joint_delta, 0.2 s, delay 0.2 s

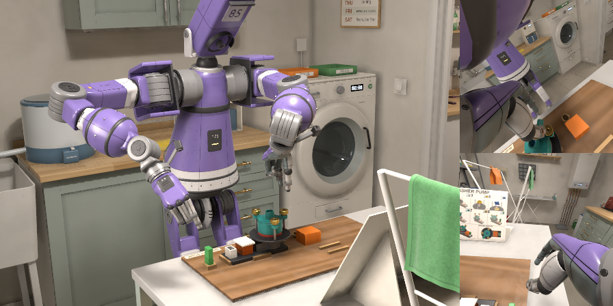R joints 113 76 -126 109 60 -27 77, 476 -299 164, 13 45 -88, 96 -27 0, 20, tips 15 23 125, 15 71 126, 7 43 74, -10 41 65. L joints 99 -7 -104 41 118 -115 -139, 435 -3 195, 2 14 -99, 98 -19 0, 18, tips 15 -24 124, 16 -70 126, 7 -43 72, -10 -41 62. Torso joints 535. Base. Camera 1665 -889 665, -84 49 -24, 51 86 -3

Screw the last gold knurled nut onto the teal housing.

R501500500500501500499499t500501500i500499500m500500500r500500500 L474472517371543493709501t500499500i499500500m500500502r500501503 B500500500
